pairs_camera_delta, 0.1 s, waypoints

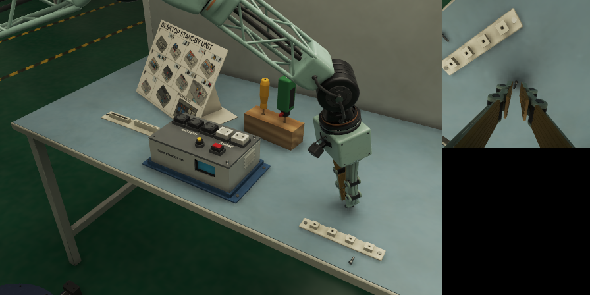R 330 123 1078, 27 75 61, -30 -54 79, 18. Base. Camera 759, -2 -83 -56

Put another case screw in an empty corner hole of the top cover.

position x=-6 y=+0 z=-6 rotation rx=-3.0 ry=-5.0 rz=+7.5 | base forward=-1 left=+0 turn_left=+0.0
